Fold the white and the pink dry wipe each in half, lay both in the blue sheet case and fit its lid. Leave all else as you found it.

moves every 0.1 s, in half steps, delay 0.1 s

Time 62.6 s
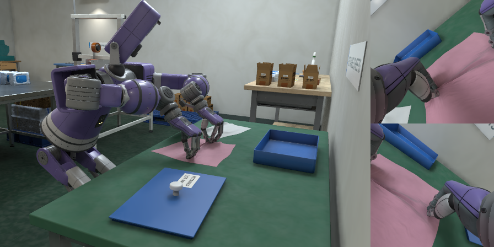C513 R510587512505600497589495454000t515538625i521548625m504547625r487547622e430530474 L532588555504600498411505546000t516474624i519459622m504458623r488453622e516539643

R500466500t500509499 L501466498t501480494
R498464499t501509497i500496499m500498499 L500462500e499472502
R500462500t502517493i499491496m501495497 L502460501e497468503
R500468500t500503499i499500500m500503500r500504500 L499466502e499480502
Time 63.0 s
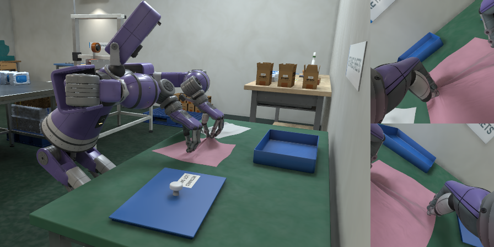C513 R510580512505600497589494454000t515541626i521550626m504547626r487547622e429528474 L532581554505600498411505546000t516473624i519458622m505458623r488453622e516534643

R500478500t500502499i499500500m500503500 L498478499
Rt501507498i499497499m500501500
Rt501506498i500496498m500500499
Rt501504499i500497499
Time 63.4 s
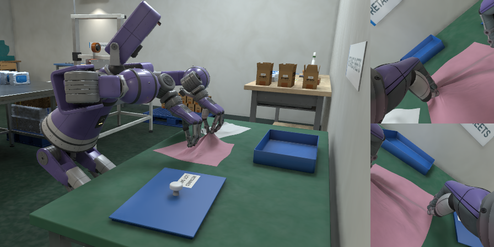C513 R510577512505600497589495454000t515542625i521552626m504550626r487551622e429526474 L532577554504600498411505546000t516473624i519458623m505458623r488453622e516531643

Rt501503499
Rt501504499
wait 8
R496504505t500503499
R491508508t500497500i500503500m500506501r500506501
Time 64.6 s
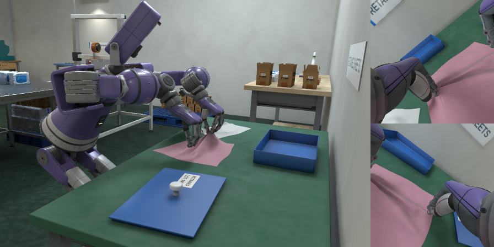C513 R510577512505600497589495454000t515542625i521552626m504550625r487551622e429526474 L532577554504600498411505546000t516473624i519458623m505458623r488453622e516531643

R487512510t500483500i501516501m500517502r500513501
R487512510t501476500i501524500m500528501r500523501
R487512510498500499500t500476499i500520499m500521499r500524499
R487512510t500485499i499514499m500514499r501516499
